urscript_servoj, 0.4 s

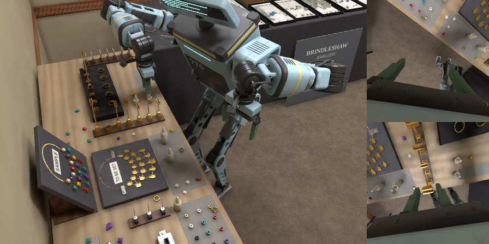R joints 143 22 -100 109 -68 83 -75, 418 -48 200, -1 0 -100, -36 -93 0, 40. L joints 21 112 27 112 117 -99 30, 382 428 290, 0 0 -100, 0 -100 0, 110. Torso joints 394. Base. Camera 1048 871 1033, -50 -54 -68, -74 67 2
servoj([2.4902, 0.3835, -1.7383, 1.9012, -1.1807, 1.4470, -1.3165]) # right
rq_move(163) # right
servoj([0.3668, 1.9463, 0.4732, 1.9475, 2.0487, -1.7305, 0.5294]) # left
rq_move(0) # left
set_torso([0.394])
set_base([0.000, 0.000, 0.0000])

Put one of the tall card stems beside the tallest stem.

servoj([2.4779, 0.3816, -1.7456, 1.9049, -1.1934, 1.4381, -1.3127]) # right
set_base([0.000, 0.000, -0.0002])
